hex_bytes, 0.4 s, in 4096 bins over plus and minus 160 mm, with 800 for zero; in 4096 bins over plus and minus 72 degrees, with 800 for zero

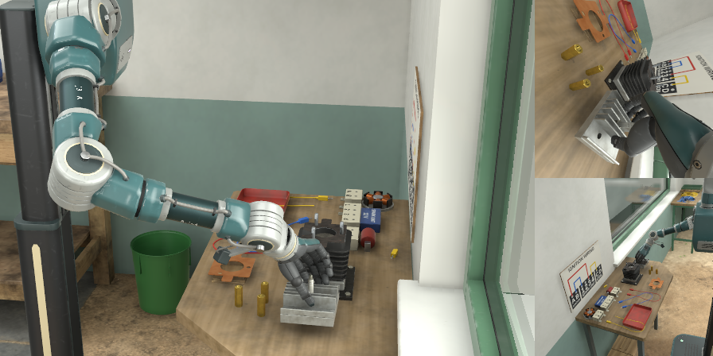R 86 757 1370, 47 88 -7, 14 0 99, 42, tips 17 20 124, 22 76 126, 4 76 125, -12 72 121, -28 71 110. Base. Camera 829, 0 36 93, 100 0 0

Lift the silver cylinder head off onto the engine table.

8B87F994C800800800B967E98097FF800800800800800800800800800800800800800800800
